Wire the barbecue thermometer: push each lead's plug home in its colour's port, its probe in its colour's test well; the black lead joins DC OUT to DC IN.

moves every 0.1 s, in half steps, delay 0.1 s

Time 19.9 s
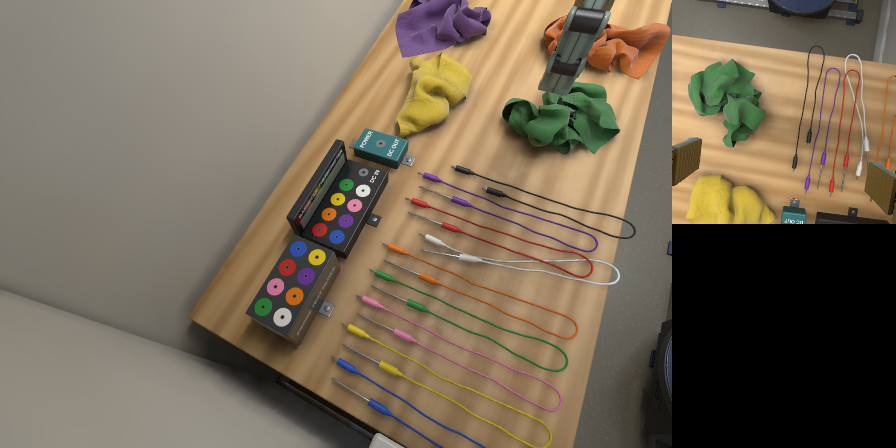C560 R566584359500600500452500412176e648427315

hold
B500495500
B500484500
B500471500
B500467500
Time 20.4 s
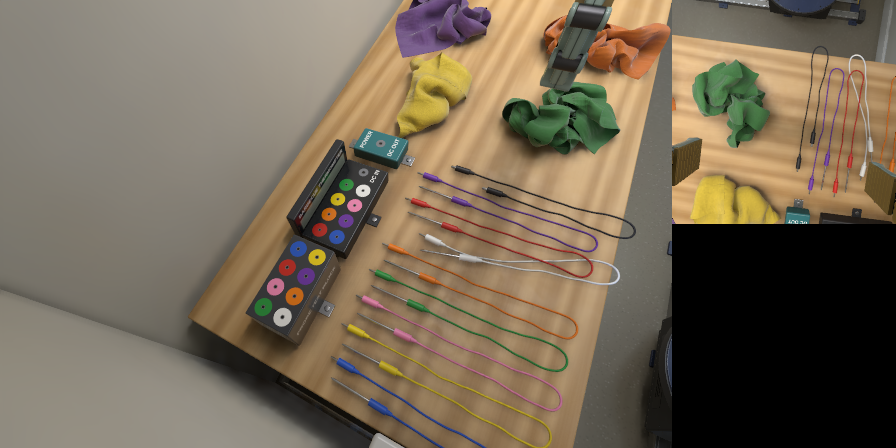C560 R567584362500600501452501412176e649427317

B500474500
hold
hold
hold
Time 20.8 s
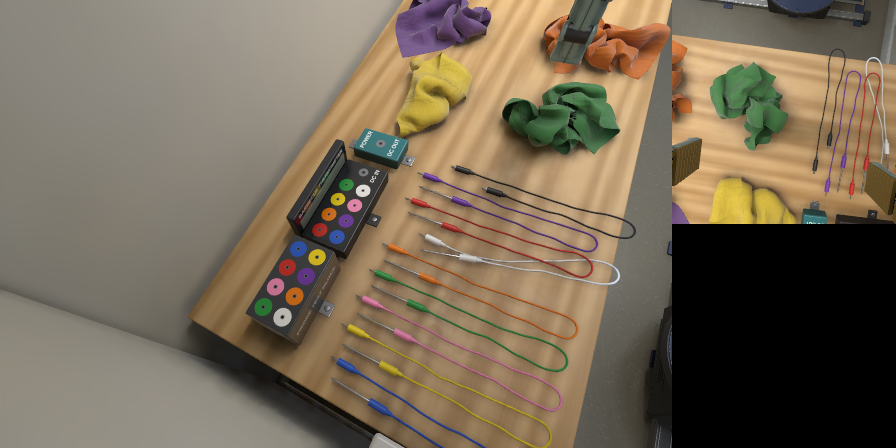C560 R572584371500600499452499412176e654427327

hold
hold
hold
R499500498502496499460
R496500495507488496460
